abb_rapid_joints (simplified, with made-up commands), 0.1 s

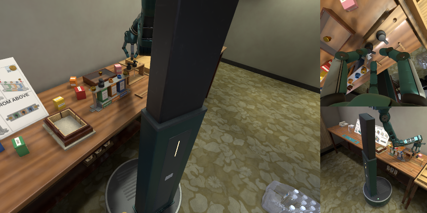R joints 27 21 90 35 -90 123, 505 -143 193, 0 0 -100, -80 -60 0, 35, tips 0 -26 152, 22 13 153, -22 13 152. Torso joints 838. Base. Camera -463 367 634, 61 -51 -61, -57 -82 12
MoveAbsJ [26.6,20.7,89.7,34.9,-89.6,123.1], v10, fine, tool0;
g_MoveTo 34.6;
Set_thumb [0.0,-25.8,152.1];
Set_index [21.9,12.6,152.8];
Set_middle [-22.4,12.9,152.3];
Set_torso [837.9];
Set_base [0.0,0.0,0.0];

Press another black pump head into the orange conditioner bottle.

MoveAbsJ [29.4,26.8,78.2,37.2,-89.2,114.3], v500, fine, tool0;
g_MoveTo 34.1;
Set_thumb [0.0,-26.1,152.0];
Set_index [22.3,12.5,152.4];
Set_middle [-22.3,13.2,152.2];
Set_base [0.2,0.0,0.0];
